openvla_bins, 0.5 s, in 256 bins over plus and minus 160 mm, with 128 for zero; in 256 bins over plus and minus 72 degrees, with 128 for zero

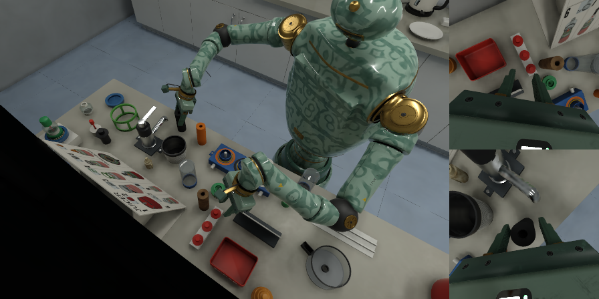R -198 -139 1080, -36 63 69, -33 -78 54, 59. L 3 177 771, -38 61 70, -33 -79 51, 36. Base. Camera 898, 3 -57 -82

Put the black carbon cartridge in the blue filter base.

128 128 129 128 128 128 66 128 128 128 128 128 128 83 128 128 128
